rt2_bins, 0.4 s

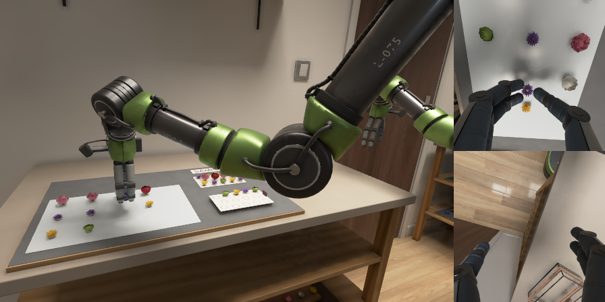R 559 -246 124, -1 0 -100, -42 91 0, 123, tips 0 -71 145, 12 70 146, -12 70 146. L 479 621 57, 0 0 -100, 100 4 0, 13, tips 0 15 145, 12 -16 147, -12 -16 146. Base. Camera -140 607 337, 90 -35 -28, -35 -94 4

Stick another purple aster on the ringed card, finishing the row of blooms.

0 128 128 128 128 128 128 4 128 128 128 128 128 128 128 128 128 124 52 130 128 129 128 255 128 128 128 128 128 128 128 128 128 128 128 128
